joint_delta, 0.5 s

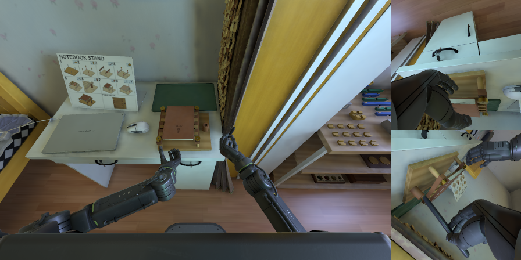R joints -17 23 -19 113 -34 4 -44, 468 -137 926, 99 -16 4, 16 99 -4, 5, tips 13 29 104, 20 48 106, 6 45 106, -9 36 47, -19 35 43. L joints 11 34 -64 114 -32 -68 -65, 441 127 857, 94 35 -2, -16 48 86, 52, tips 13 -7 105, 17 -72 105, 3 -72 105, -11 -72 102, -23 -74 92. Torso joints 794. Base. Head 0 54. Camera 125 0 1454, 58 0 -81, 0 -100 0

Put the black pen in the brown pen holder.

R704430407341475443481495t501514495i499493498m499494497r500500500l500500500 L382514664588537539826499i500500500m500501500r500500500 B500500500 E499500
